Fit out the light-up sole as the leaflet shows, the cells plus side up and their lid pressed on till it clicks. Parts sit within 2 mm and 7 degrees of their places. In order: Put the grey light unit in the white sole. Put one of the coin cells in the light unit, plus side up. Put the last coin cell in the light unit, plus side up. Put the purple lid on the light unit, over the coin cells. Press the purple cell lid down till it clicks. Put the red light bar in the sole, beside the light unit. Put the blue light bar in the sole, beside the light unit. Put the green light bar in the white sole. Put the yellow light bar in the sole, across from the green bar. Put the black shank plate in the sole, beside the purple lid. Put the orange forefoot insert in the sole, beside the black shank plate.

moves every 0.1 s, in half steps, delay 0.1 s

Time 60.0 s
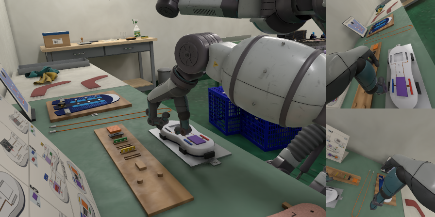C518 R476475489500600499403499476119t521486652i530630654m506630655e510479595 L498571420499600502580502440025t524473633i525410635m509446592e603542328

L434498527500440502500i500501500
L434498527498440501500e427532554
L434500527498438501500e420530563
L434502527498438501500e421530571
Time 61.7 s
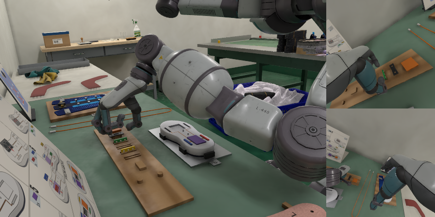C518 R476475489500600499403500476119t521486652i530630654m506630655e510479595 L464575433499600500590501545025t524473633i525411635m509446592e564559365

L500526500
L500518500
L500514500
L500510500e501498494
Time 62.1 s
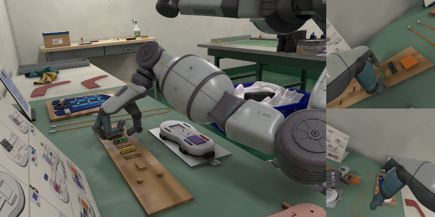C518 R476475489500600499403500476119t521486652i530630654m506630655e510479595 L464579433499600500590501545025t524473633i525411635m509446592e565560366

hold
hold
hold
Lt500497500i500503500
Lt500495500i501505500
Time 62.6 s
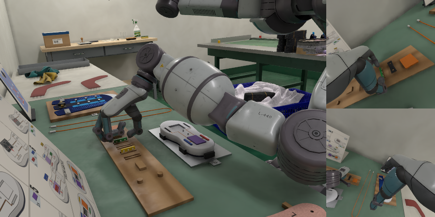C518 R476475489500600499403499476119t521486652i530630654m506630655e510480595 L464581433499600500590501544025t524473633i525411635m509446592e566560365

hold
Lt500497500i501505500
Li500504500
Lt500500499i500503499m500500499
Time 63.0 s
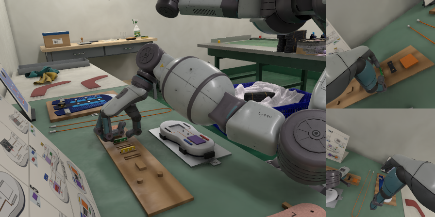C518 R476475489500600499403499476119t521486652i530630654m506630655e510480595 L464581433499600500590501544018t524469633i526415635m509446592e566560365

Lt501496498i501505498m500500496
Lt501492497i501508496
L500494500m500500496
L500484500t501490497i502511496m500500496
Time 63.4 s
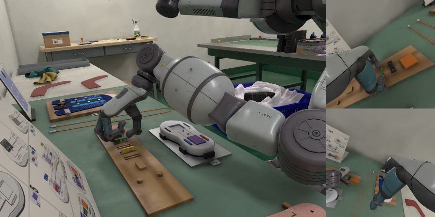C518 R476475489500600499403500476119t521486652i530630654m506630655e510480595 L464581433499600500590501544018t525469633i526416635m509446589e566560365

L504474501500506502500m500500496
L508472502500516502500m500500496
L519470505500528500500t500490496m500500496
L535470509500540498500
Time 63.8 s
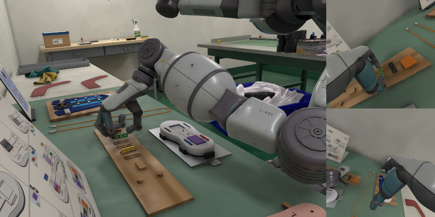C518 R476475489500600499403500476119t521486652i530630654m506630655e510480595 L464577433498600499591502542018t525469634i526416635m509446585e566559363

L549474512500548500500m500500496
L558480515502552500500e543480445
L562484515502554499500
L562488515502554499500m500499499
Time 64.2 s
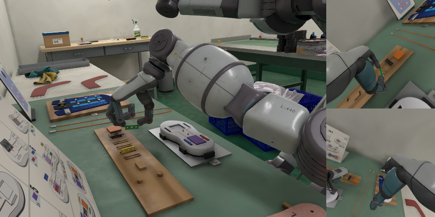C518 R476475489500600499403500476119t521486652i530630654m506630655e510480595 L474571436498600499600502508018t524469634i526416635m509446580e572555354

L562492517502554499500
L562494517502554499500
L562496517502556499500
L562498515500554498500
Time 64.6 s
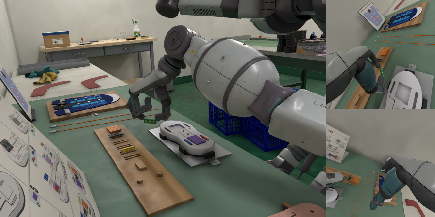C518 R476475489500600499403500476119t521486652i530630654m506630655e510480595 L486569439498600500596502473018t524469634i526416635m509445579e581551345

L562500515500554498500e531476467
L562502517502554499500
L562506515502554499500
L560510515502552499500
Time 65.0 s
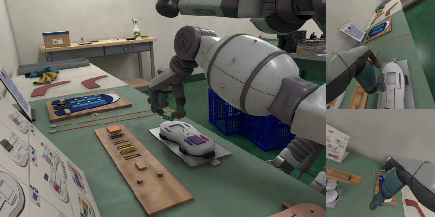C518 R476475489500600499403500476119t521486652i530630654m506630655e510479595 L499568442497600500578502438018t524469634i526416635m509445579e588547338

L550510513500546498500
L536514511501536496500
L523516508501524496500
L510518502
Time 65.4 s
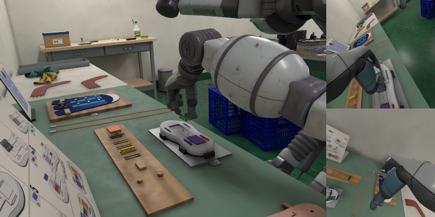C518 R476475489500600499403499476119t521486652i530630654m506630655e510480595 L510570445497600501552503414018t524469634i526416635m509445579e591545335

L502514499
hold
hold
hold
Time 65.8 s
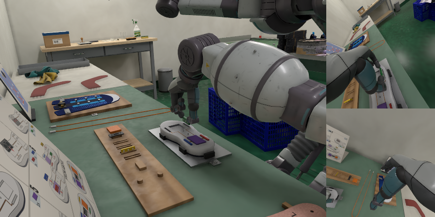C518 R476475489500600499403499476119t521486652i530630654m506630655e510480595 L512573446499600502545502411018t524469634i526416635m509445579e592546335

L500506502
L500510502500498500500
L500510502
L500508500
L502508500
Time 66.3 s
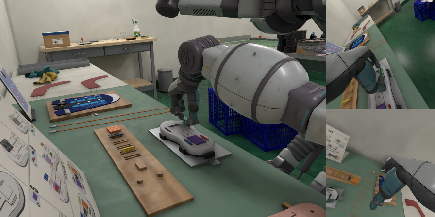C518 R476475489500600499403500476119t521486652i530630654m506630655e510480595 L512575446499600502546502411018t524469634i526416635m509445579e592547336

L502508500
L500510500
L500512500
L500508500
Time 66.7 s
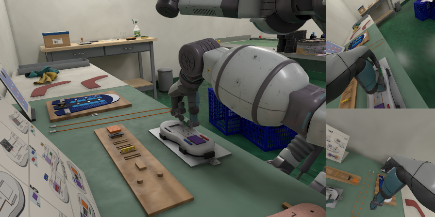C518 R476475489500600499403499476119t521486652i530630654m506630655e510480595 L512576446499600502546502411018t524469634i526416635m509445579e593548336

hold
hold
Lt501492497i501508497
L500500500500498502500t500497499i500503499
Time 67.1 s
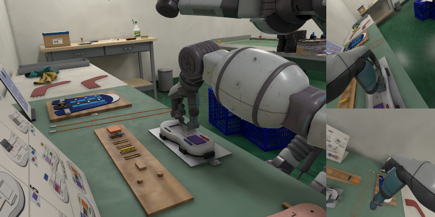C518 R476475489500600499403500476119t521486652i530630654m506630655e510480595 L512578446499600502546502411018t524469634i526416635m509445579e593548336

Lt500501500i500499500
hold
L500498500t500502500i500499500
L500496500t500503500i499496500m500501504
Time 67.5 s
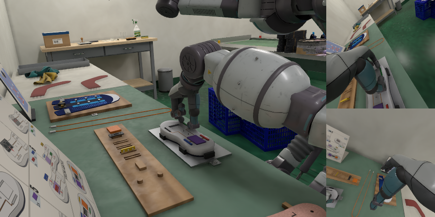C518 R476475489500600499403499476119t521486652i530630654m506630655e510480595 L512578446498600502547502412019t524470634i526416635m509445579e593548336

L500486500t500504500i499495500m500501508
L498478500t500502500m500502509
L493476494500490500500m500500508
L484482490500478498500m500499506
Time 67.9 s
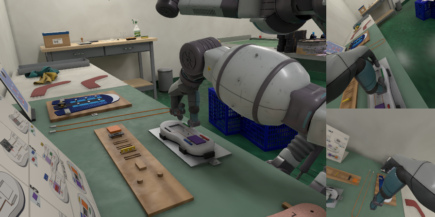C518 R476475489500600499403500476119t521486652i530630654m506630655e510480595 L512575446498600502547502412025t524473634i525411635m509446586e592547336

L470484480500464500500
L458486471500454500500
L453490466500450500500m500500501e500498500
L451494465500448500500e495502503
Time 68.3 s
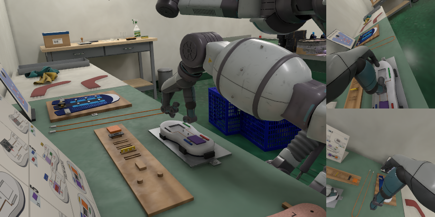C518 R476475489500600499403499476119t521486652i530630654m506630655e510480595 L506571442499600502567502426025t524473634i525411635m509445592e592547335

L449496465500446502500e492508508
L449498465500446502500
L449498465498446501500
L451500465498446501500
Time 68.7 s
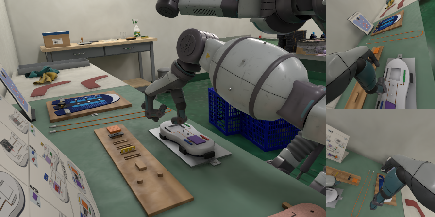C518 R476475489500600499403500476119t521486652i530630654m506630655e510479595 L497570436499600502588502452025t524473634i525411635m509446592e591548337

L451500465498448501500
L449502467498448501500
L449504467498446500500e464512530
L449506467498446500500e461510532
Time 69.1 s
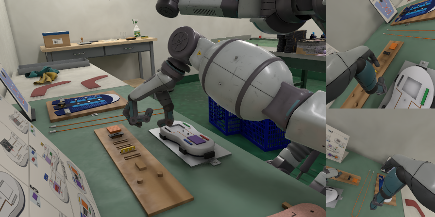C518 R476475489500600499403499476119t521486652i530630654m506630655e510479595 L486570428498600501599502489025t524473634i525410635m509446592e585552342

L451506465498448501500
L454510468498450501500
L463512474498460501500
L475514484498470500500
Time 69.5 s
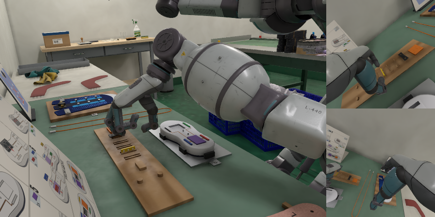C518 R476475489500600499403500476119t521486652i530630654m506630655e510479595 L475572420498600501595501532025t524473634i525410635m509446592e578554349

L488516491498484500500
L496516499
L500510500
hold
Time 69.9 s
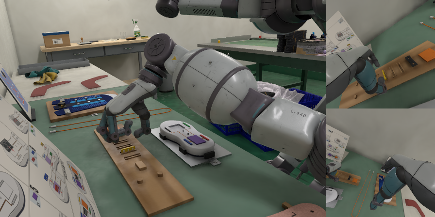C518 R476475489500600499403500476119t521486652i530630654m506630655e510479595 L471575418499600500589501545025t524473634i525410635m509446592e575556353

hold
L502514499
L502526499
L500528498e507504498
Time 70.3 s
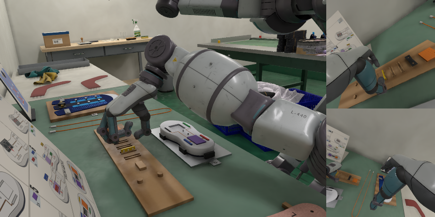C518 R476475489500600499403499476119t521486652i530630654m506630655e510479595 L471575418499600500589501545025t524473634i525410635m509446592e576557353

L500520500
L500512500
L500508500
hold
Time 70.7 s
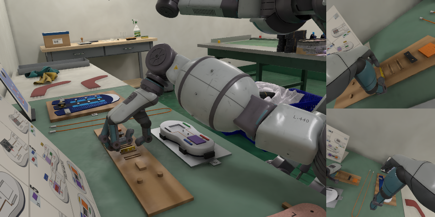C518 R476475489500600499403500476119t521486652i530630654m506630655e510480595 L471581417499600499589501545025t524473634i525410635m509446592e577558352

L500502500
hold
hold
Lt500496500i500504500
Lt501494500i501505500
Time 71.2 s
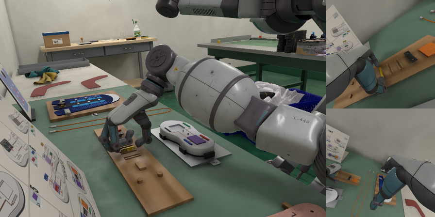C518 R476475489500600499403499476119t521486652i530630654m506630655e510479595 L471581417499600500589501545025t524473634i525411635m509446592e577558353

Li501505500
Li501505500
Lt500502499i500502499
Lt500500498i500503498m500500498
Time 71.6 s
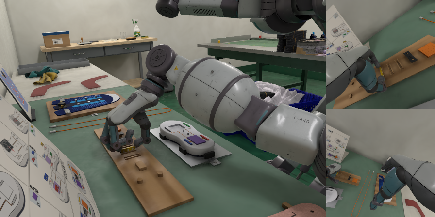C518 R476475489500600499403499476119t521486652i530630654m506630655e510479595 L471581417499600500589502545018t524469634i526416636m509446592e577558353

L500496500t500498498m500500496
L500484500t500495499i500504499
L502474500500504502500m500500496
L503476503500514500500t500495499i501506499m500500496
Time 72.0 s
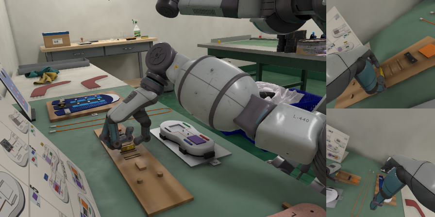C518 R476475489500600499403500476119t521486652i530630654m506630655e510480595 L471579417498600500590502544018t524469633i525416635m509445589e577558352

L509478506498528500500t500494498i501507498m500500496
L516474512500542500500t500493498i501508498m500500497
L524476518500550500500e526472461
L531480524502554500500t501492497i502509497m500500498e528472462
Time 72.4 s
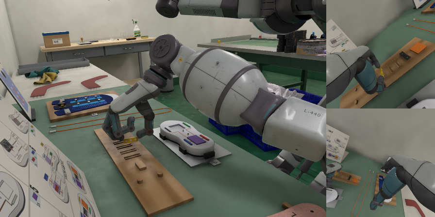C518 R476475489500600499403500476119t521486652i530630654m506630655e510480595 L474574419498600499597502522018t524469634i525417636m509445584e579555348

L533484527502554500500e529476466
L534488527502554500500t501490497i501510496m500499497e528480470
L534492527502554499500e523480473
L534494527502554499500e520482476
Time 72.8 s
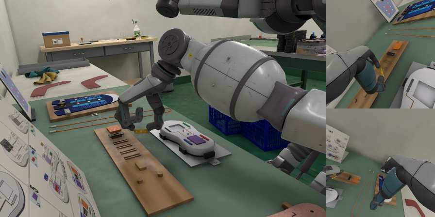C518 R476475489500600499403499476119t521486652i530630654m506630655e510479595 L481570425497600499598503483018t524469634i525417636m509445581e584549341

L534494527502554499500t501489496i502511496m500500498e517482480
L534496529502554499500e512482484
L534500529500554498500
L534502529500554500500
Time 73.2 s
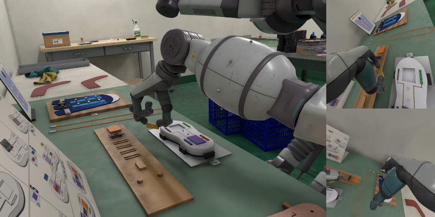C518 R476475489500600499403499476119t521486652i530630654m506630655e510479595 L488569431497600500584502446018t524469634i526417636m509444579e588545337

L534504529502554499500
L534504527502554499500
L529508524502546499500
L520510517500536498500
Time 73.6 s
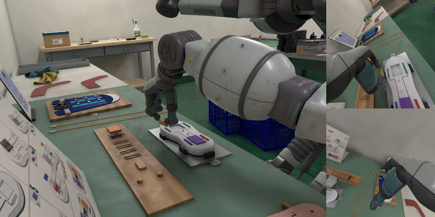C518 R476475489500600499403500476119t521486652i530630654m506630655e510479595 L495570437497600501557503418018t524469634i526417636m509444579e588544336

L512514509500522498500
L503514505500510498500
L500514500
L500506500
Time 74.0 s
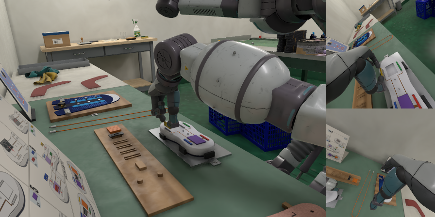C518 R476475489500600499403500476119t521486652i530630654m506630655e510479595 L497573439498600501545502411018t524469634i526417636m509444579e587544337

hold
hold
L500506500
L500510500
L500510500
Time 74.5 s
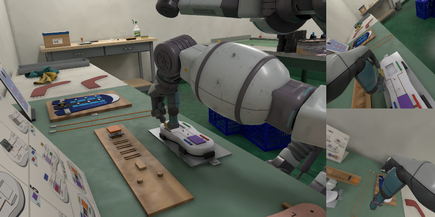C518 R476475489500600499403499476119t521486652i530630654m506630655e510479595 L498573439498600502545502411018t524469634i526417636m509444579e587545337

L498508500
L500508500
L500508500
L500510500
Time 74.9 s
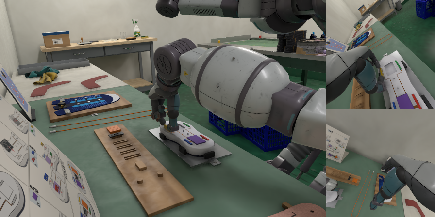C518 R476475489500600499403499476119t521486652i530630654m506630655e510479595 L497576439498600502546502411018t524469634i526417636m509444579e587546337

L500510500
L500508500
hold
L500502500500500498500
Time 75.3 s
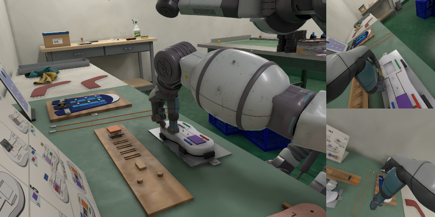C518 R476475489500600499403500476119t521486652i530630654m506630655e510479595 L497577439498600502546502411018t524469634i526417636m509444579e588546338

hold
hold
Lt501492497i501508496
Lt500497499i500503499
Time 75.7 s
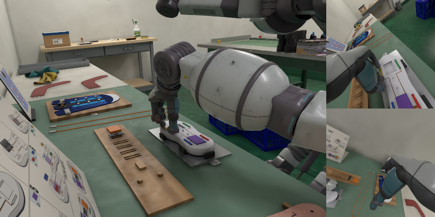C518 R476475489500600499403500476119t521486652i530630654m506630655e510479595 L497577439499600502546502411018t524469634i526417636m509444579e588546338

Lt500501500i500499500
L500500500500498500500
Lt500502500
L500496500i500498500
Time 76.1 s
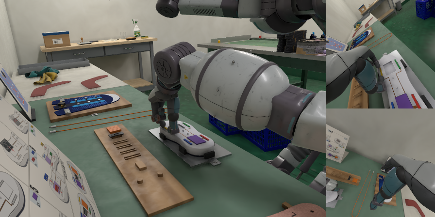C518 R476475489500600499403500476119t521486652i530630654m506630655e510479595 L497577439499600502546502411019t524470634i525416636m509444579e588546338

L500488500t500502500i500497500
L498478501t500501500i499497500m500501504
L483474502t500499499m500501508
L464476503i500500499m500502509
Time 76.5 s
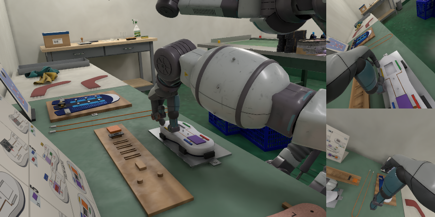C518 R476475489500600499403500476119t521486652i530630654m506630655e510479595 L497576439499600502546502411022t524472634i525414636m509445579e587546338

L436482507m500500508e451490523
L415488512m499500506e438492534
L402492513501498502500e434494543
L400498512
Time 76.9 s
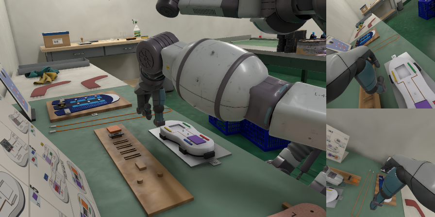C518 R476475489500600499403499476119t521486652i530630654m506630655e510479595 L485571440499600502546502411021t524471633i525413635m509446591e577544343

L401502510
L407508510500498502500
L426512508
L449518506500498502500
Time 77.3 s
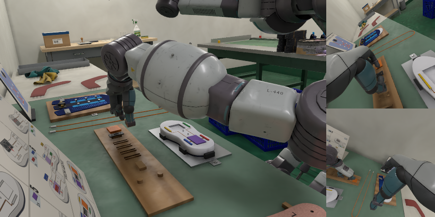C518 R476475489500600499403499476119t521486652i530630654m506630655e510479595 L464571443499600503547503412020t524470633i525413635m508446592e563543353

L475518502
L492516500
hold
hold
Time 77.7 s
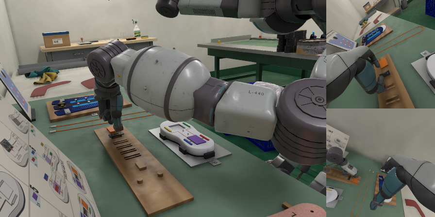C518 R476475489500600499403500476119t521486652i530630654m506630655e510479595 L457575444499600503548503412020t524470633i525413635m508446592e560544358

hold
hold
L502514500t500497500i500503500
L501528502t500495500i500505500
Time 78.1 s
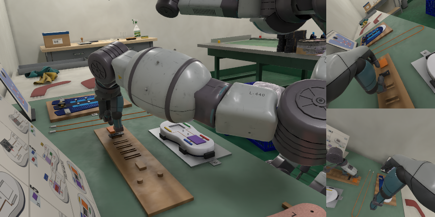C518 R476475489500600499403500476119t521486652i530630654m506630655e510479595 L457575444498600503548503412020t524470633i525413635m508446592e560544357

L501530502
L500522502i500504500
L500514500i500503500
L500508500t500499500
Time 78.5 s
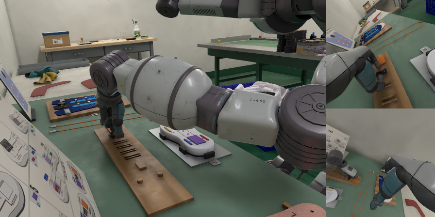C518 R476475489500600499403500476119t521486652i530630654m506630655e510479595 L457581444498600503548503412013t524465633i526419635m508446592e561547358

Lt500501500i500501500
Lt501497499i501505498m500500499
Lt501500500i500501500m500500501
Lt500499500i500501500
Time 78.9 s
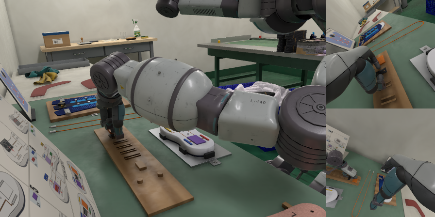C518 R476475489500600499403499476119t521486652i530630654m506630655e510479595 L457581444498600503548504412010t524464633i526422634m508446592e561547358

Li500500501
Lt500496500i501504500
Lt500496500i501505500
Lt500496500i500505500
Lt500497500i500505500
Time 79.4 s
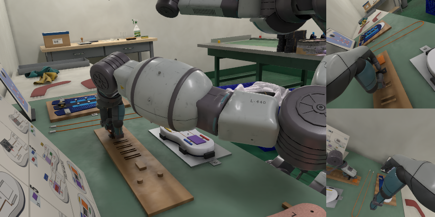C518 R476475489500600499403500476119t521486652i530630654m506630655e510479595 L457581444498600503548504412005t524461633i527426635m508446593e561547358

Lt500497500i500505500
Lt500500499i500501499
Lt500498498i500503497m500500498
Lt500496498i501504497m501501496
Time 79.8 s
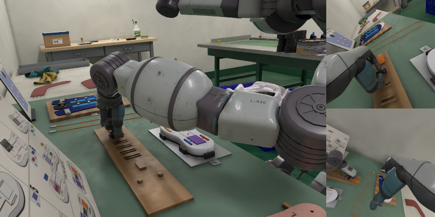C518 R476475489500600499403499476119t521486652i530630654m506630655e510479595 L457581444498600503548503412003t524461633i527428636m508446593e561547358

Lt501495498
Lt501494498i501505498m500500496
L500490500m500500496
L500478500502498500500t501494498i501506498m500500496
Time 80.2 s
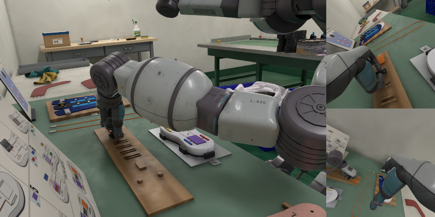C518 R476475489500600499403500476119t521486652i530630654m506630655e510479595 L457581444498600503548503412003t524461633i527428635m509447588e561547358

L507470498502488500500m500500496e504486483
L517470496500478500500
L535472490500464500500m500500496
L552476488500454500500
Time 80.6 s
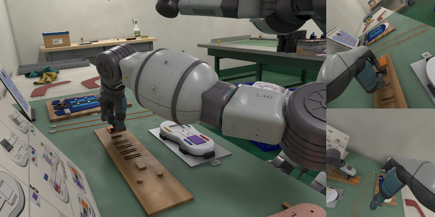C518 R476475489500600499403500476119t521486652i530630654m506630655e510480595 L459576444498600503555504417003t524461633i527428636m509447584e562545355

L564480483502450500500
L568484484502448500500t501493497m500499498
L570490484500446500500
L568494484500446500500
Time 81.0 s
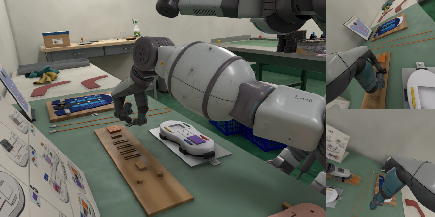C518 R476475489500600499403500476119t521486652i530630654m506630655e510480595 L471571440496600503581505442003t524461633i527428636m509446581e574546346

L568496484500446498500m500498499
L568496484500446498500
L570498484499446498500
L570500484499446498500
